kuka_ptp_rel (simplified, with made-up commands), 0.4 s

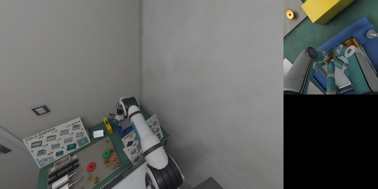R joints 6 69 67 16 47 71, 712 -12 121, 0 20 -98, 3 -98 -20, 12, tips 0 -13 144, 20 -7 148, 8 12 144, -7 12 145, -20 -7 148. Torso joints 872. Base. Camera 17 138 1033, 67 -44 -60, -55 -83 0

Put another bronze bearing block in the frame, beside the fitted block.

PTP_REL {A1 0.02, A2 0.29, A3 -0.18, A4 0.03, A5 -0.10, A6 -0.06}
GRIP(0.5)
SET_thumb({thumb_x 0.0, thumb_y -1.6, thumb_z 0.3})
SET_index({index_x 1.4, index_y -0.4, index_z 0.4})
SET_middle({middle_x 1.2, middle_y 1.2, middle_z 0.4})
SET_ring({ring_x -1.1, ring_y 2.1, ring_z 0.0})
SET_little({little_x -1.3, little_y -0.4, little_z 0.4})
